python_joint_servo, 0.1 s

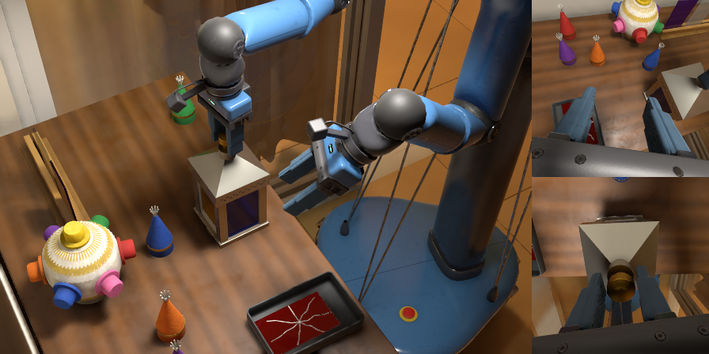R joints -38 45 66 0 -111 -165, 548 145 226, -1 0 -100, 38 -93 0, 39. L joints 30 0 133 28 -96 151, 487 331 272, 69 -14 -71, -20 -98 0, 58. Torso joints 778. Base. Camera 760 1115 1233, -19 -64 -75, -96 28 0
right.servo_j([-0.655, 0.782, 1.152, 0.003, -1.940, -2.873])
right.gripper.move(0.039)
left.servo_j([0.528, 0.001, 2.329, 0.494, -1.680, 2.633])
left.gripper.move(0.058)
torso.move(0.778)
base.move(0.000, 0.000, 0.000)

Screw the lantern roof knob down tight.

right.servo_j([-0.656, 0.781, 1.159, 0.002, -1.942, -2.916])
